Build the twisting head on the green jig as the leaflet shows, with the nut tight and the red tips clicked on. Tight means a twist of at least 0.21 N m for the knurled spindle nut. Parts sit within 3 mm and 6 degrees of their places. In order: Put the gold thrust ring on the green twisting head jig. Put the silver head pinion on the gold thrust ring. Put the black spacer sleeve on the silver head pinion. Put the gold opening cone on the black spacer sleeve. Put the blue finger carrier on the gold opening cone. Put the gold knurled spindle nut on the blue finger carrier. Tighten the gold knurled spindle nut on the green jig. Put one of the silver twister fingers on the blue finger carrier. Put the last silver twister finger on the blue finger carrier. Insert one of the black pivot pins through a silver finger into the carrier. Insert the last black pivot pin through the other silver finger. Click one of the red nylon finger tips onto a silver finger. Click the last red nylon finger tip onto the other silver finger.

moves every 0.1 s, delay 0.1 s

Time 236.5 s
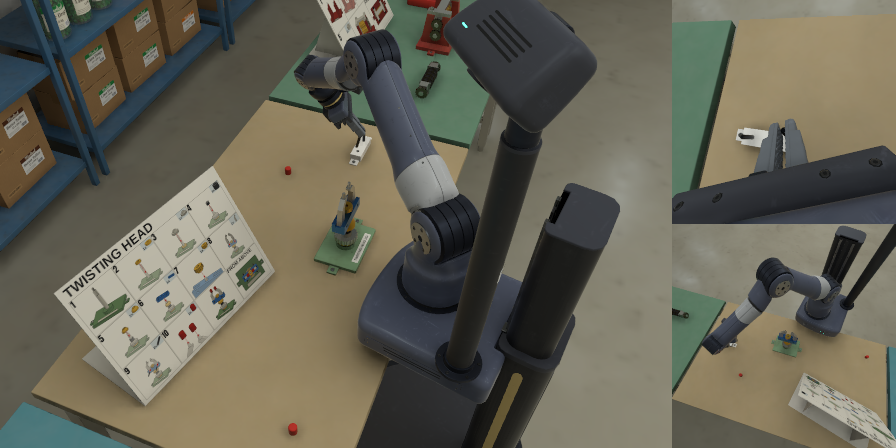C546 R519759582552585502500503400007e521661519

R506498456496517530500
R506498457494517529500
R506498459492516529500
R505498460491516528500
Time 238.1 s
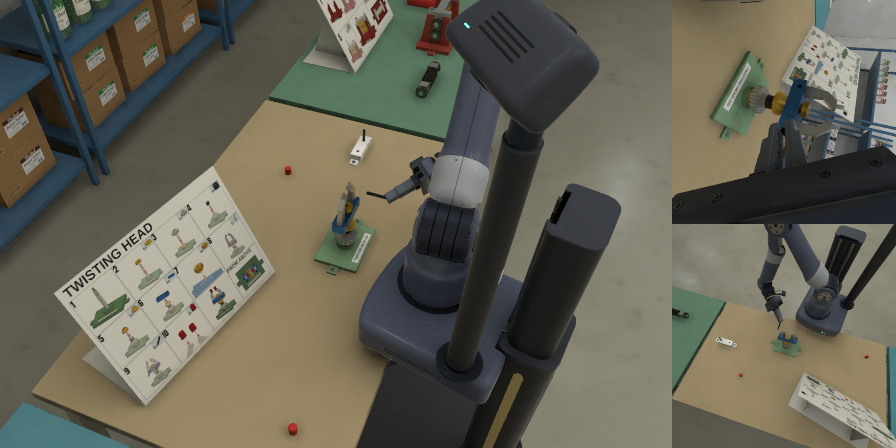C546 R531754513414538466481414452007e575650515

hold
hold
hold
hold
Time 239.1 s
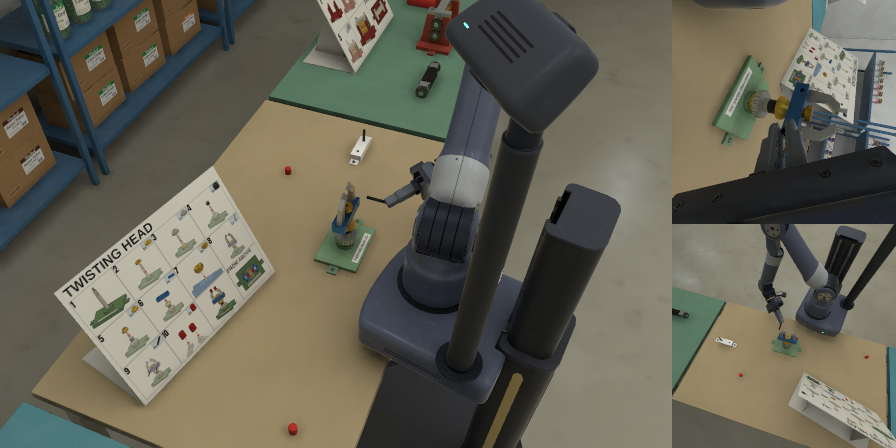C546 R531756512414536465483413453007e576652517

R493506489
R492504493
R493502496
R493501500
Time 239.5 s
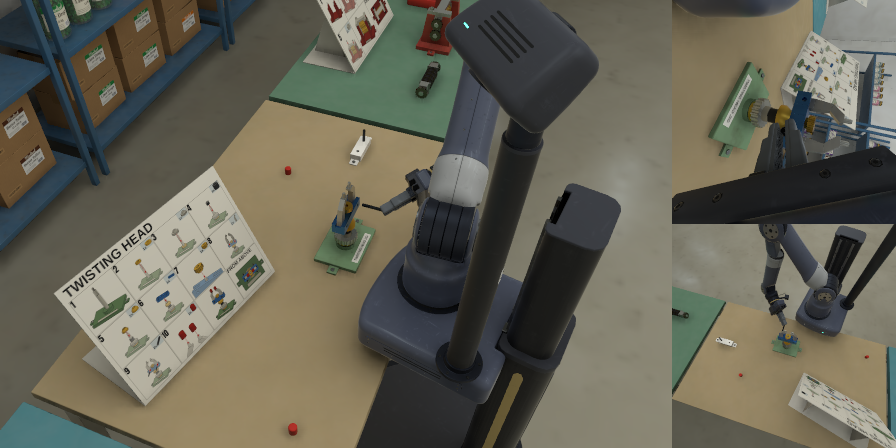C546 R528758508414536464483413453007e575653518

R493500502
R494499502
R496499501
hold
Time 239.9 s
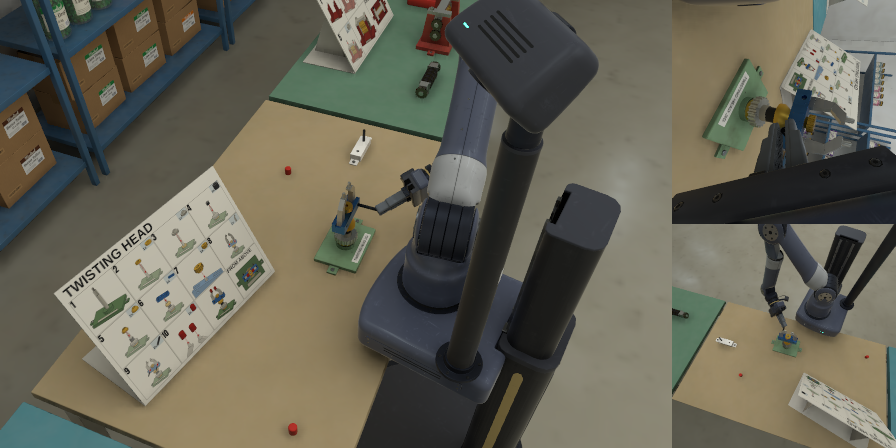C546 R525758508414536464483413453007e573653519

hold
hold
R497500501
R493500503
R488500505
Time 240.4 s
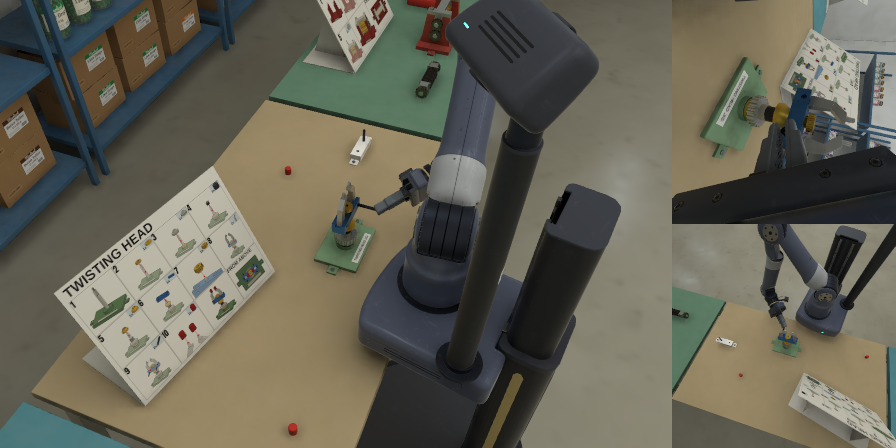C546 R524758509414536464483413453007e572653519

R486500505
R485500505
R487500505
R491500504
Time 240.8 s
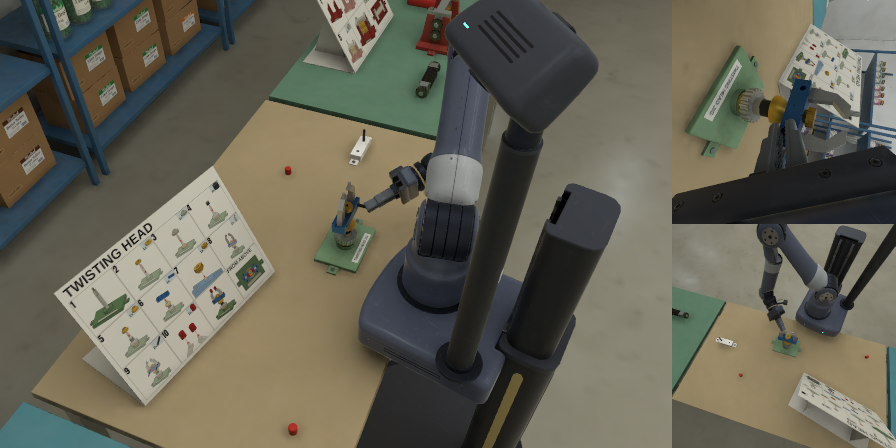C546 R518758511414536464483413453007e567654521

R494500503
hold
R499500501
hold
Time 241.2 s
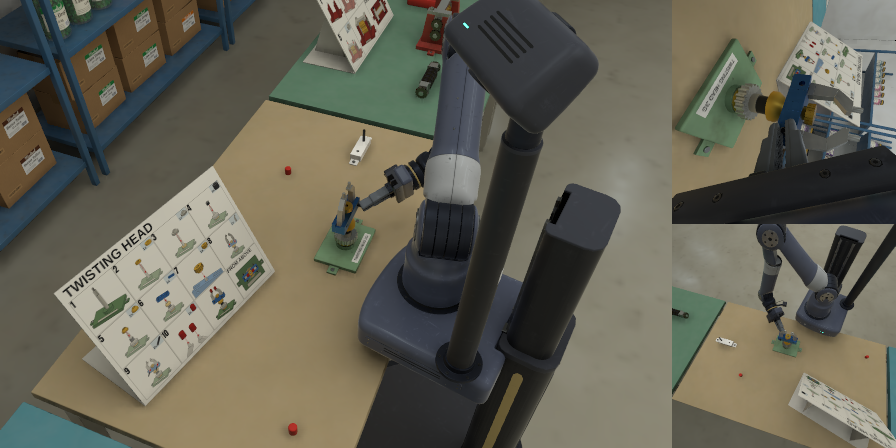C546 R516758512414536463483413453007e565654521

hold
R500500500500500500519
hold
hold
hold
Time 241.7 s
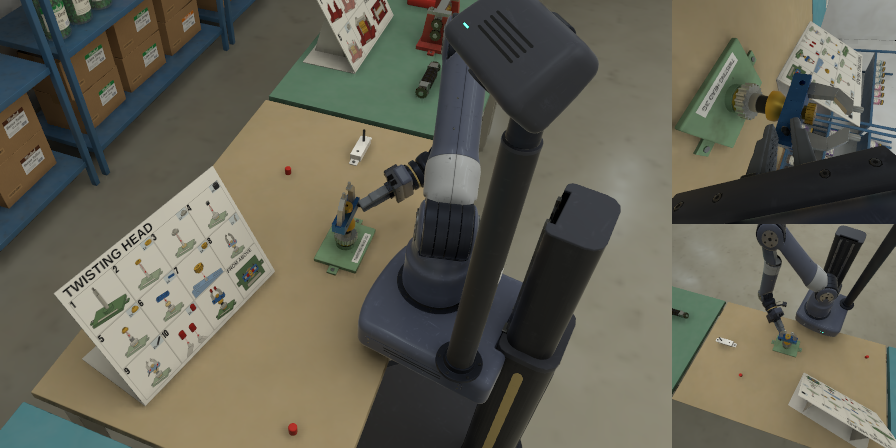C546 R516758512414536463484413453023e565654521

R502499500
R508496503500501499500
R515492509498502498500
R519491522492506494500
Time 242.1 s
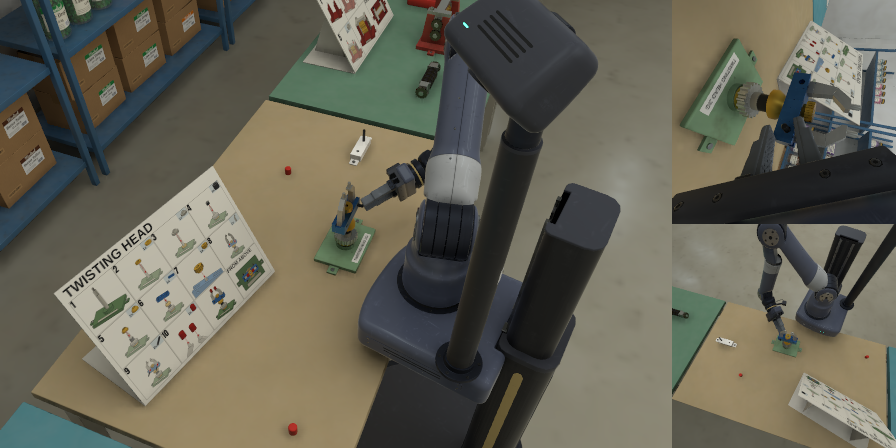C546 R518757513414537464482413454026e566653520

R519492536484511489500
R512498550476518484500
R504504559471523482500
R500507562468527481500
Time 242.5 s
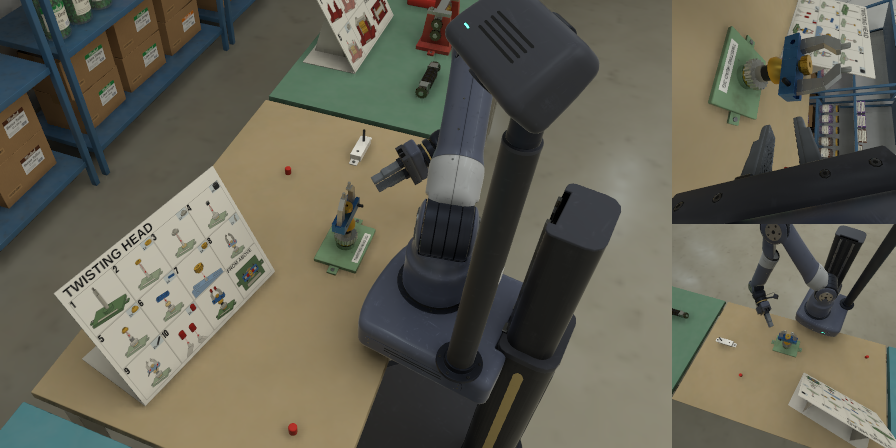C546 R525755531415544471459410485026e569651517

R498508560468529482500
R497508560467532483500
R496508558468533485500
R496507560468535487500
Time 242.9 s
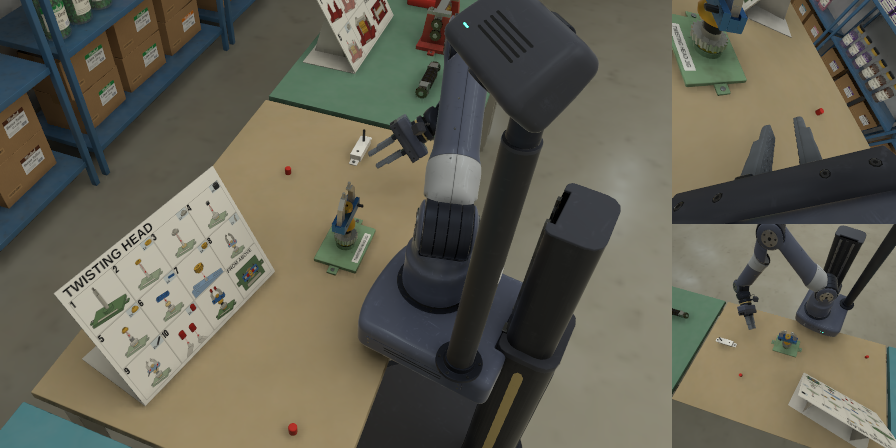C546 R524758557418555484445432548026e566654521

R496506559469536489500
R495505561470537491500
R495504561472536493500
R494504559476533495500
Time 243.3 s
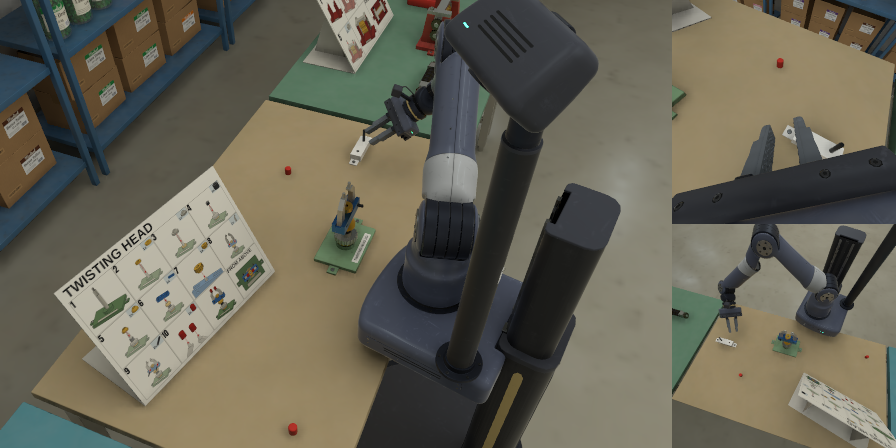C546 R522760584423564499476473593026e562660527

R494505553481528497500
R496510536487520499500
R497514519493513500500
R498509506498506500500
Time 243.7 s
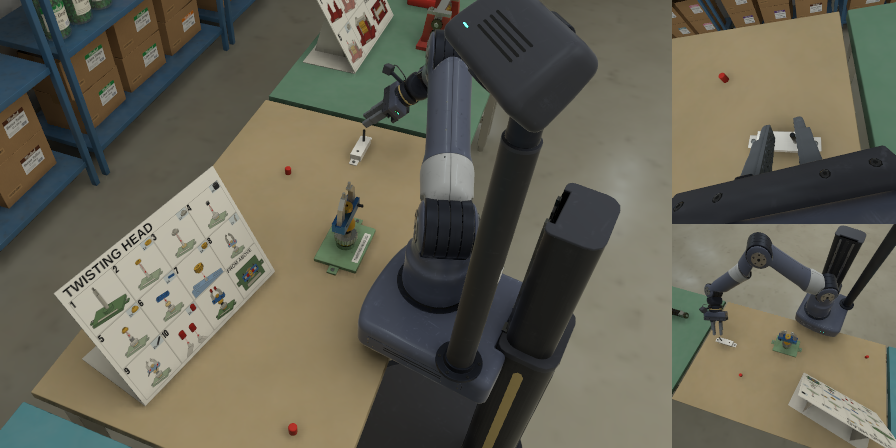C546 R521764603427568509511499599026e560669533

R499503500
R500500499
hold
hold
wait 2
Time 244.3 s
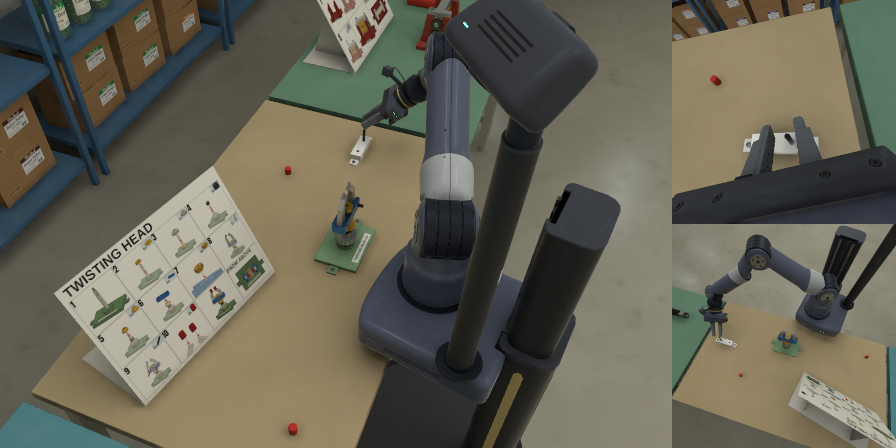C546 R520765604427568511514500599026e559671534

R500498498
hold
R500499499
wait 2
R500508498
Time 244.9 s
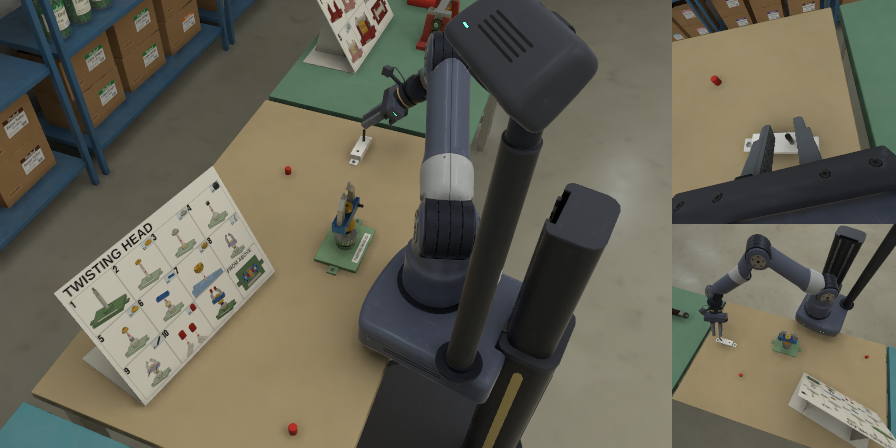C546 R520765604427568511514500599026e559670534

R500515498499500500500
R500517498
R500513499
R500507499
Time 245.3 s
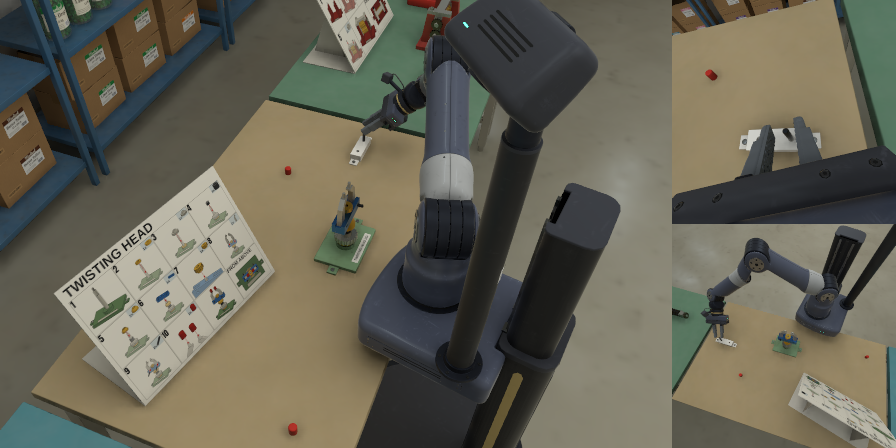C546 R520771604427568510514501599026e559674536

R500502499
hold
hold
R500499499500500499474
hold
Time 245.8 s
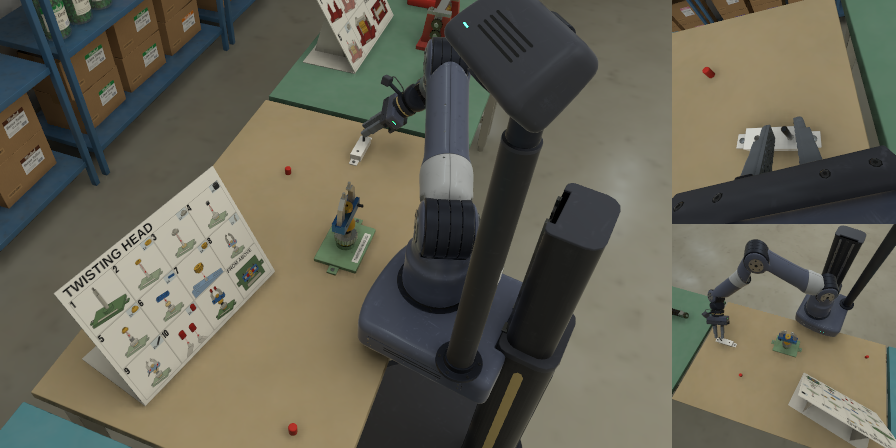C546 R520772604427568510514501599026e559675537

hold
hold
hold
hold
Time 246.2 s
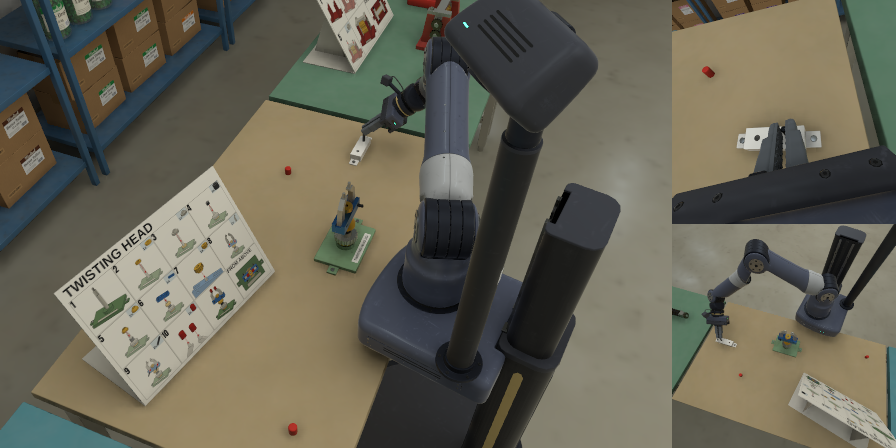C546 R520772604428568510514501599007e559675536

R500497499
R500492499
R500486499
R500481499
R497477493499500498500
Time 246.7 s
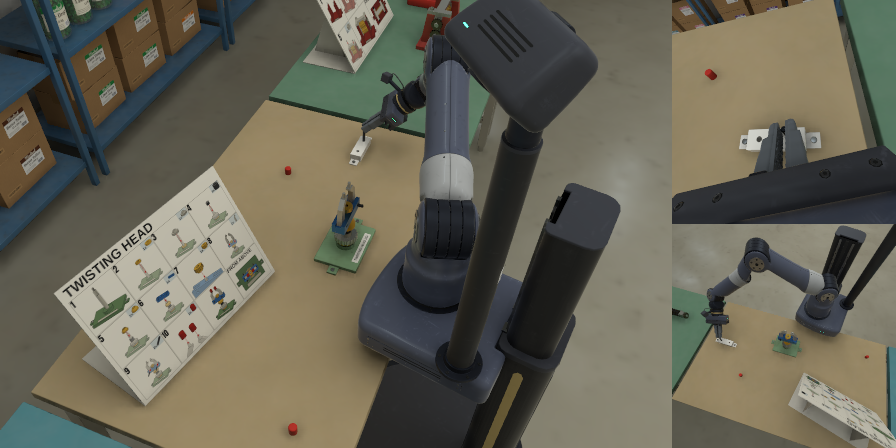C546 R520769604428568510514500599007e559673535

R493478481497499494500
R486481465494498488500
R480486450491497482500
R477489441488496478500
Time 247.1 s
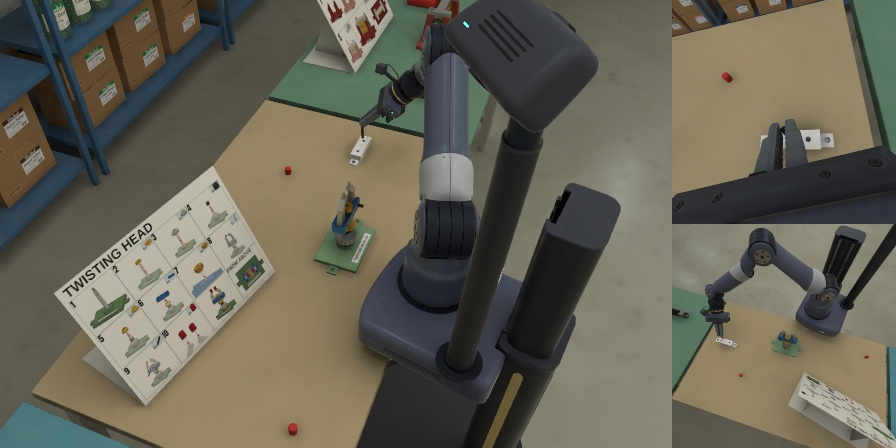C546 R517761596434575506513504599007e555662529

R477490437487495476500
R479489438486495474500
R479488437485495473500
R480487438484495472500
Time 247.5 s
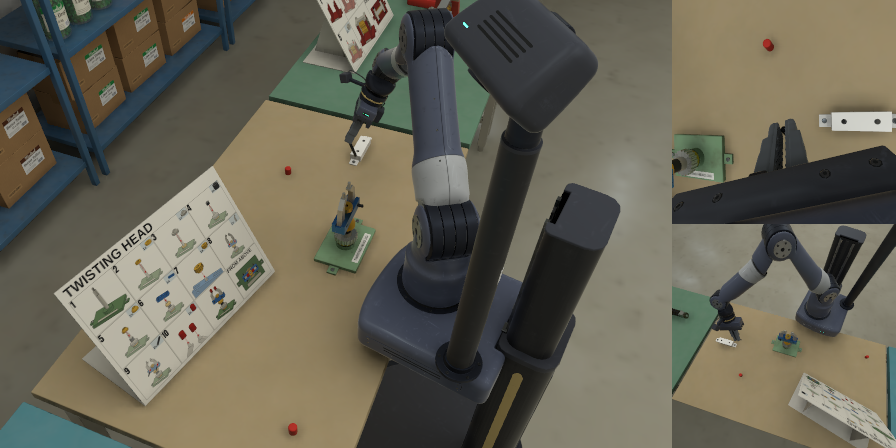C546 R508756570464592488511517598007e542648514

R480486438483495472500
R480485438483495472500
R479484438484495472500
R479486439484495474500
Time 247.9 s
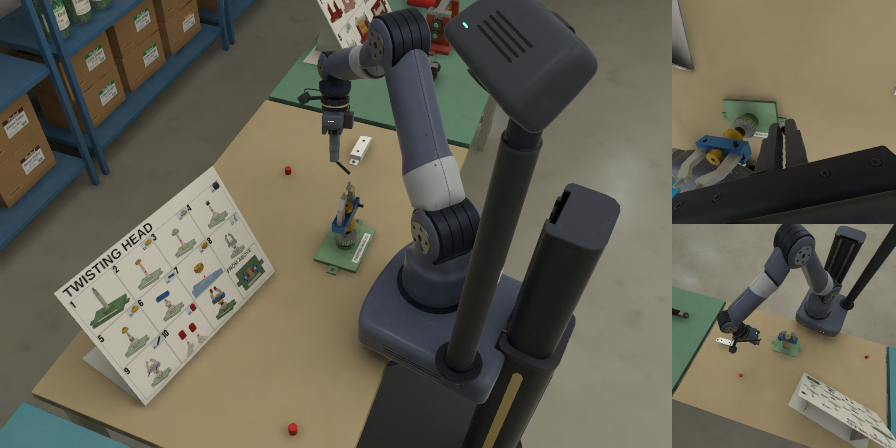C546 R498750543505593465516534593007e527644505

R478488438484495475500
R479494442486496478500
R480504448488497481500
R486513462491498486500
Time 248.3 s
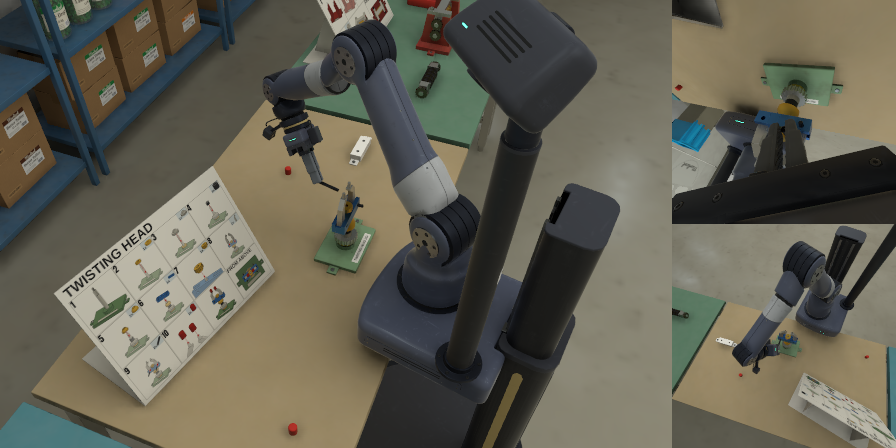C546 R489746518539576448524546586007e512649500

R493518479494499491500
R498515491496500496500
hold
R501501499500500500500
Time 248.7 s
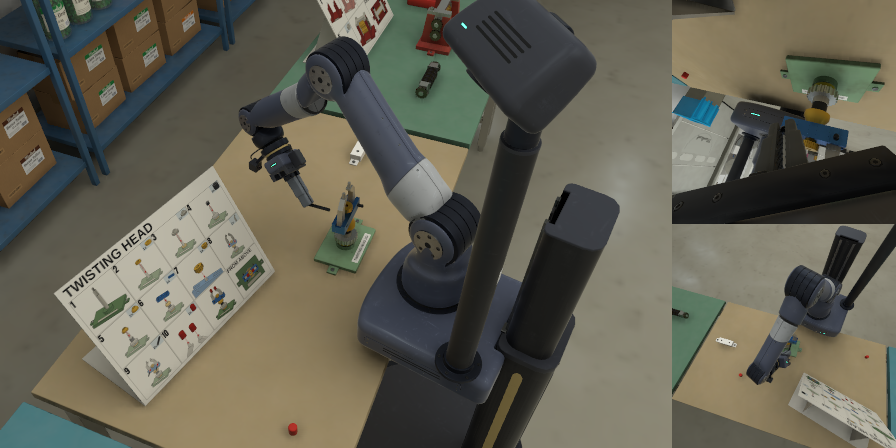C546 R485752507551563442530550581007e501657501

hold
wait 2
R501500500
R501500501
hold
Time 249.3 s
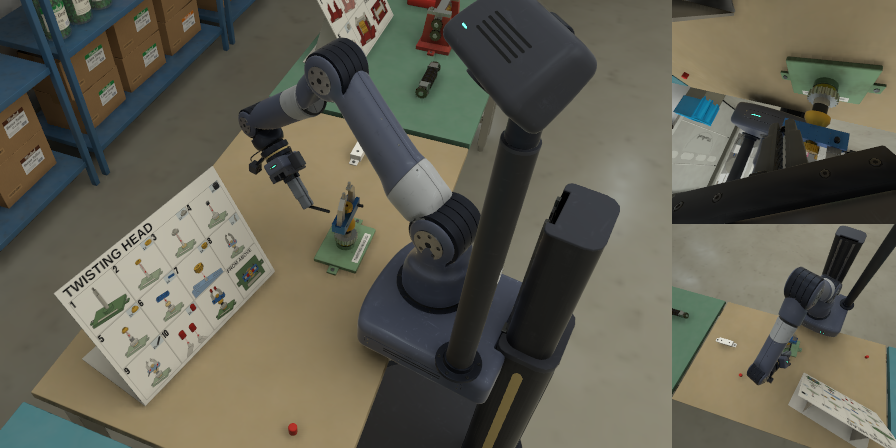C546 R485753507551563442530550581007e501657501

hold
hold
R500506497500501500500
R500511494500502500500
R503511492
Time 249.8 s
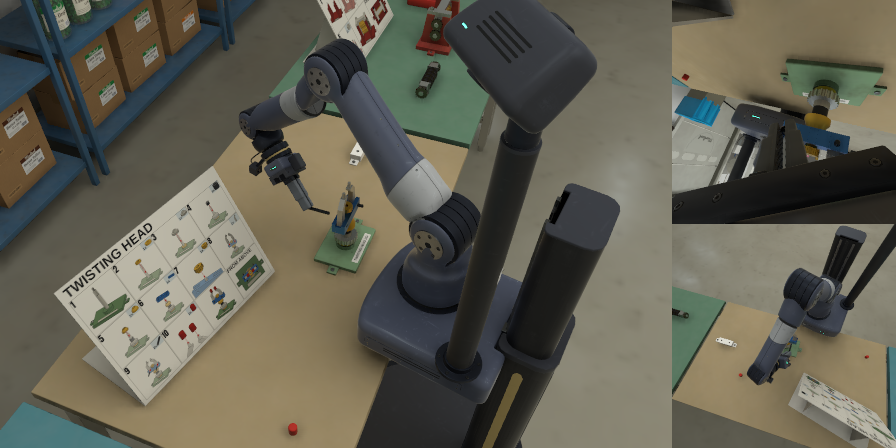C546 R485755506551563442531550581007e501658501

R506508492
R507504495
R507501497
R507500498
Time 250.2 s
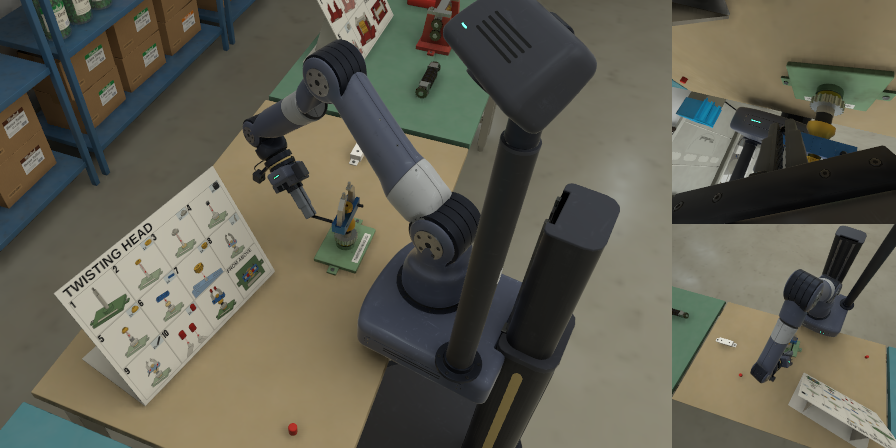C546 R487758503550563441531550581007e500659501

R507499497
R505499498
hold
hold
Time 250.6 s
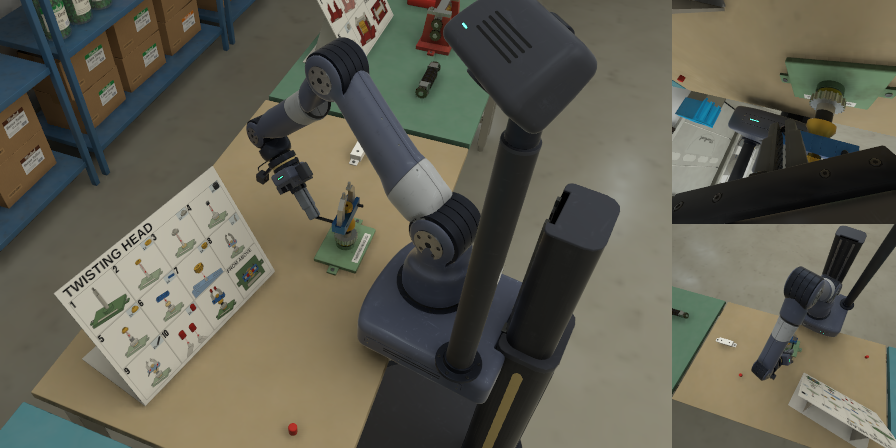C546 R489758503550563441531550581007e501657501

R504499498
R509499497
R513499495
R515500494
R515499494
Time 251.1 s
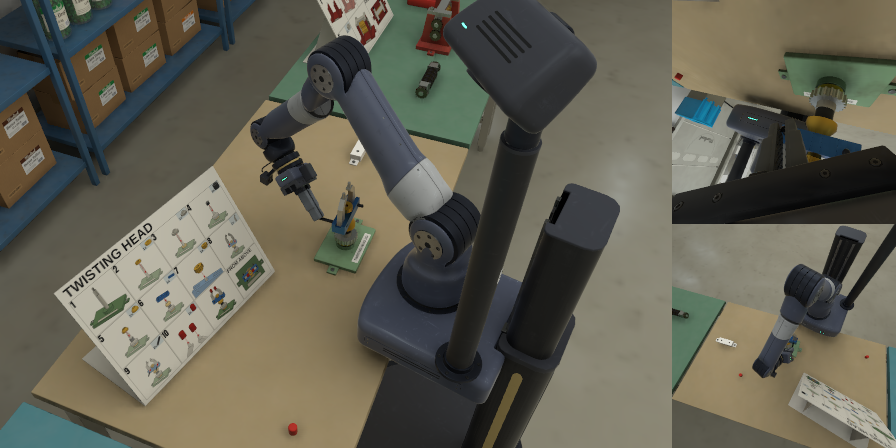C546 R492758501550563441531550581007e503656501

R514499495
R511499496
R507499498
hold
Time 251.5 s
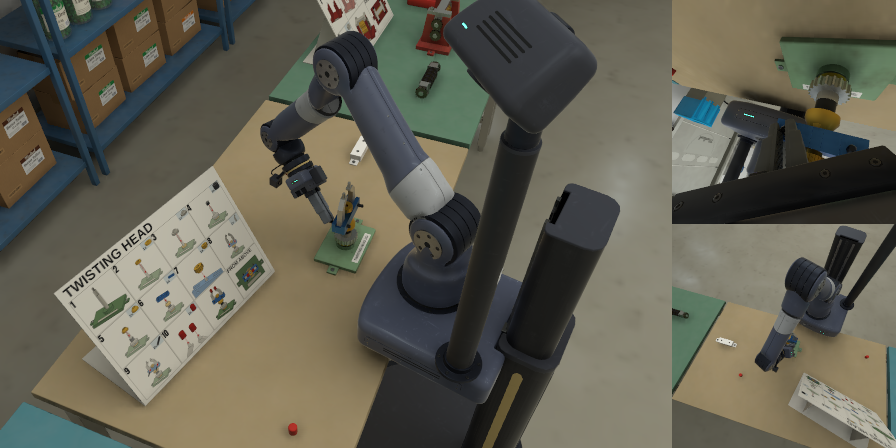C546 R497758499550563441531550581007e505653500

R502500499
hold
hold
R501500499500500500527
hold
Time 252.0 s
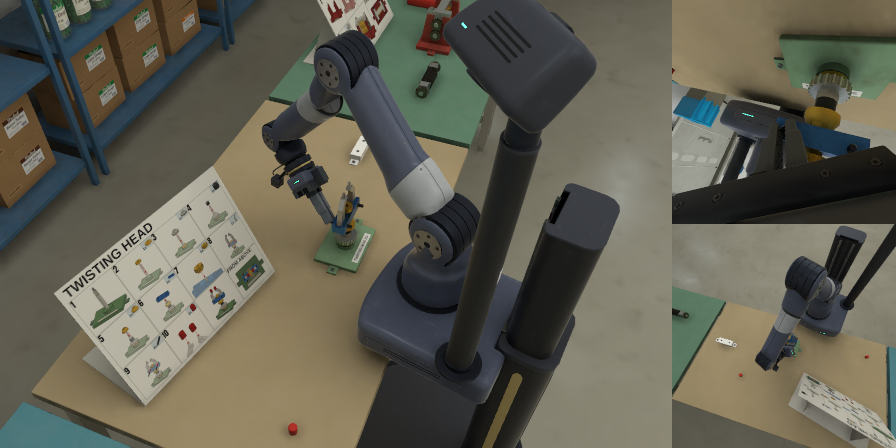C546 R498758499550564441531550581007e506653500

hold
hold
hold
R502499500
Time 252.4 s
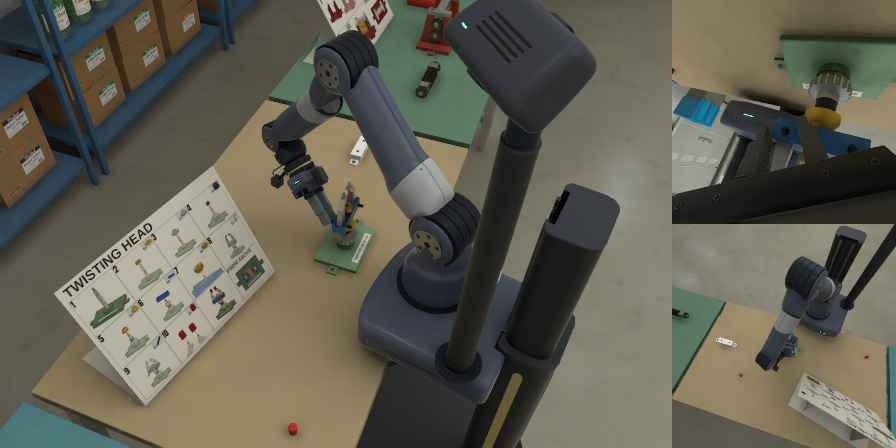C546 R498758499550564441531550581034e506653500

R501498501
R497494505
R492490511500499502500
R486492524499497508500
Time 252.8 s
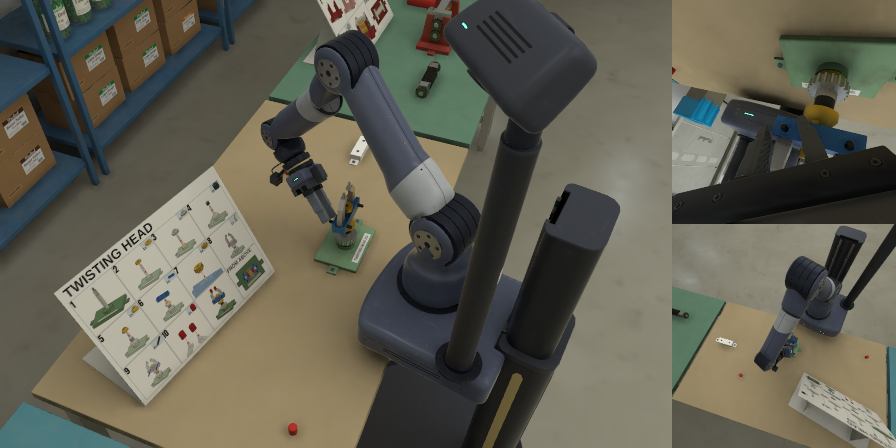C546 R497756501550564442531550581034e506653500

R482497536499494515500
R480507547499491523500
R479515554500487528500
R479519557501484532500
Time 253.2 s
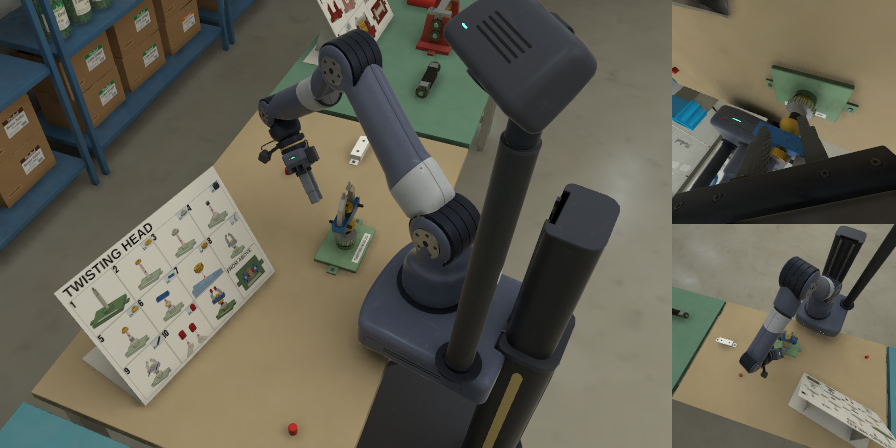C546 R489757517538574445508556582034e508655504

R478520558502482534500
R478518559505481535500
R478516558507480534500
R477514559509480532500
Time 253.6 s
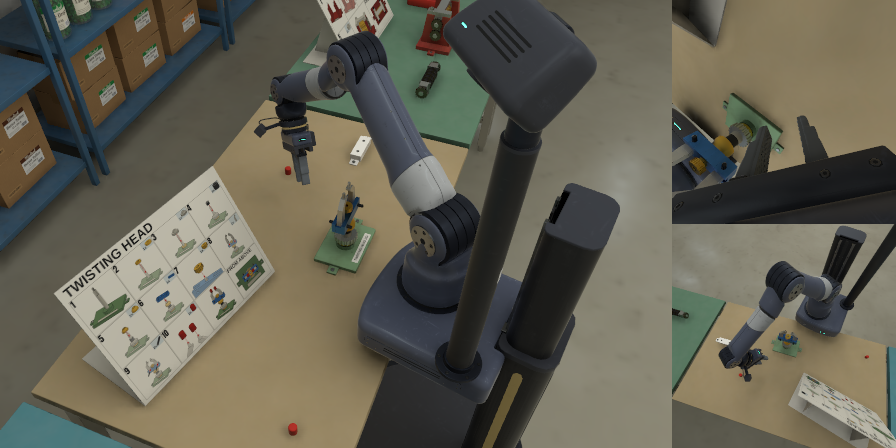C546 R479765543511589455460545580034e511661513

R477513559510481530500
R479514555510483526500
R482516547509486521500
R487517531507491514500
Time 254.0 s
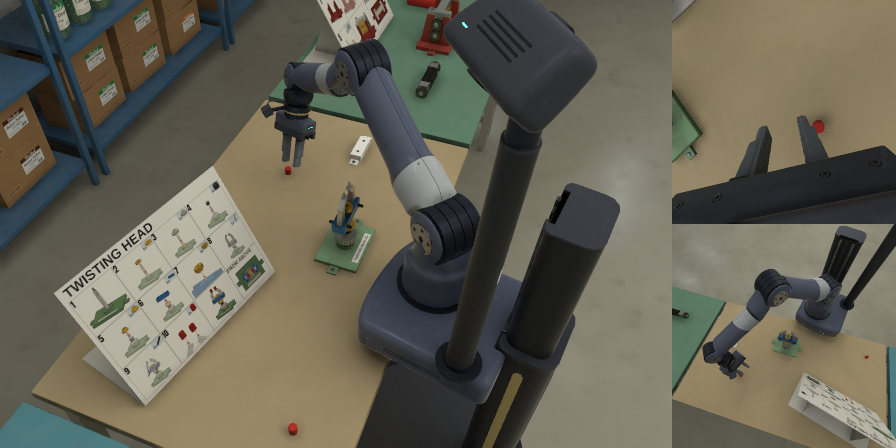C546 R469771567485593467427512567034e514670523

R493516514505495508500
R498510504503498504500
R501503500501499502500
hold
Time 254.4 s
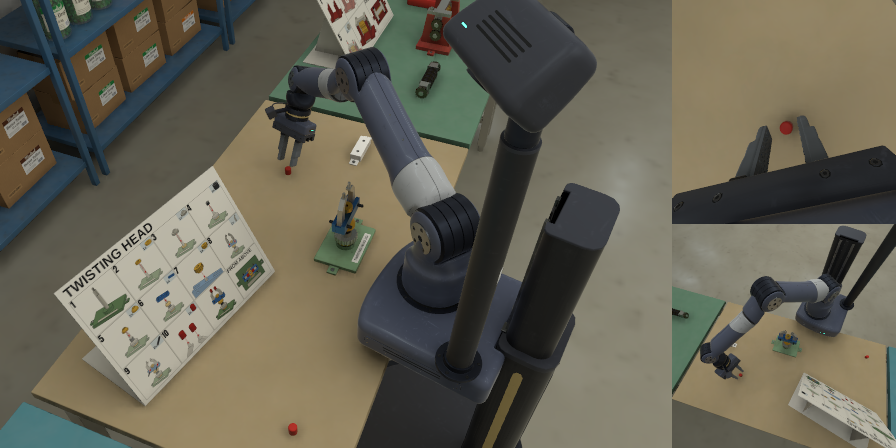C546 R467776573477593471422500562034e515677528

R500499500
hold
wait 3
R501499498
R500499498
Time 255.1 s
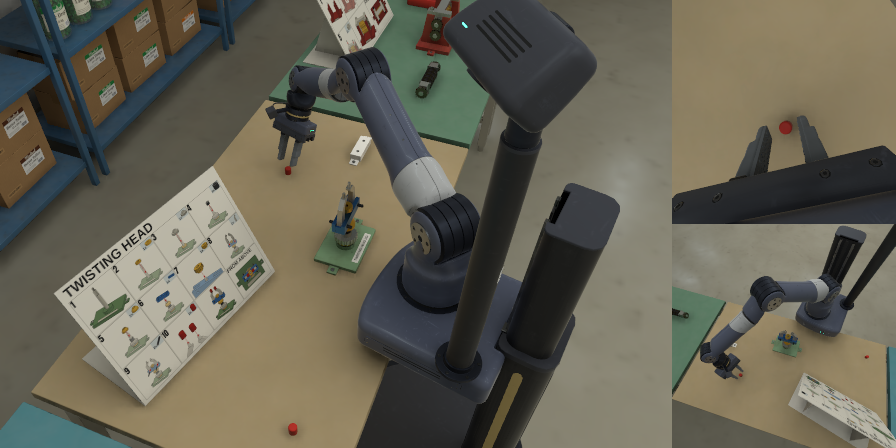C546 R467776574477593471421500562034e515677528

hold
hold
R501499499
hold
R501504499500500500506
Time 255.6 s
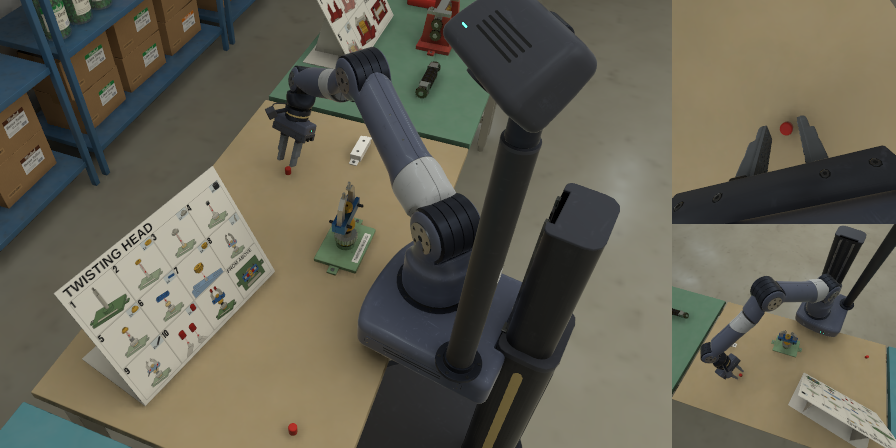C546 R466776573477593471421500562034e515677528

R502514500
R502519500
R501518500
R501512499
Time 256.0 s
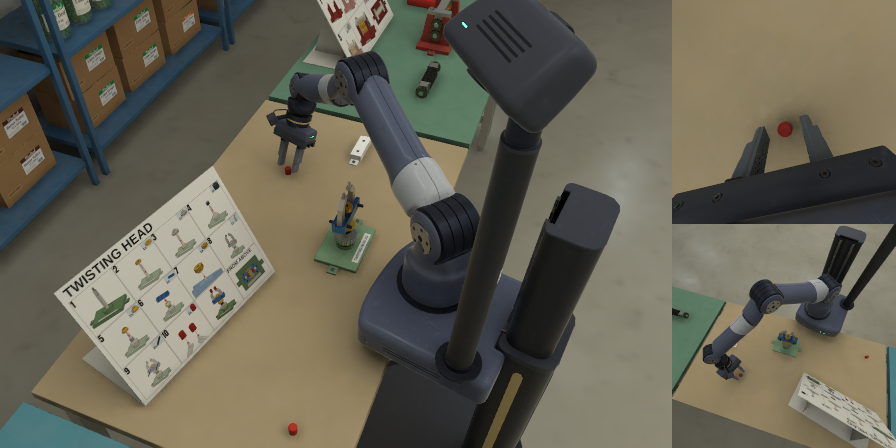C546 R467782573477593470421500562040e514680529

R501505499
hold
hold
R500499499500500500460
hold
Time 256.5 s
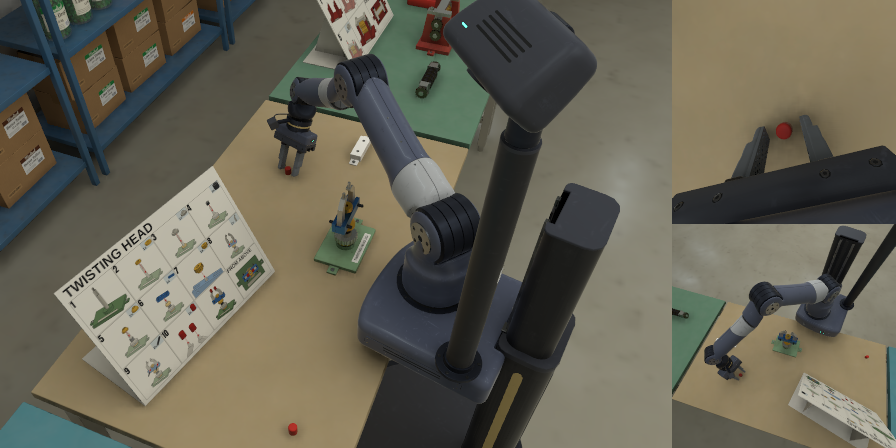C546 R467785573477593470421500562040e514682530

hold
R501499500
hold
hold
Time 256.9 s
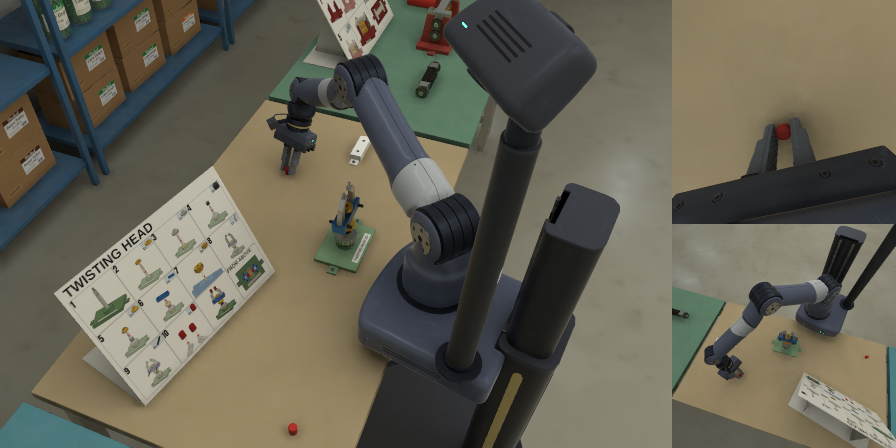C546 R467785573477593470421500562018e514683530

R501498499
R501493499
R501486498
R505477493
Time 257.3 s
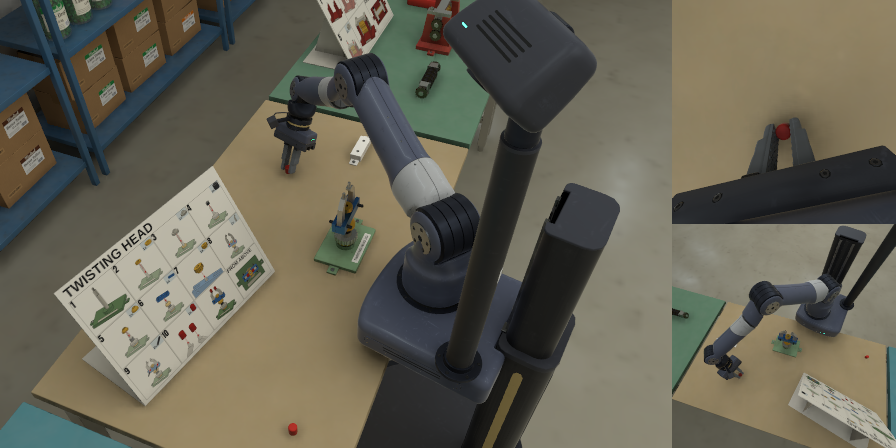C546 R467783573477593470421500562017e514682530

R511470485
R521465472
R530465461500499500500
R534467455
